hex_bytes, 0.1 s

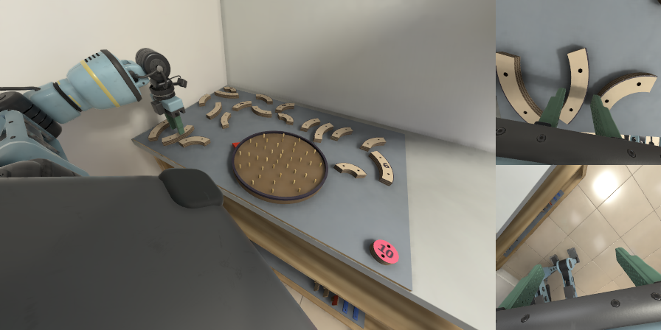R 375 224 -202, 0 100 0, 47 0 -88, 110. L -261 352 516, 0 100 1, 77 0 -64, 40. Base. Head 52 47. Camera 405, 0 73 68, 100 0 0

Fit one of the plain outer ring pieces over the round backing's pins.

80080080080080080000080280586A800800800A35800800800800800
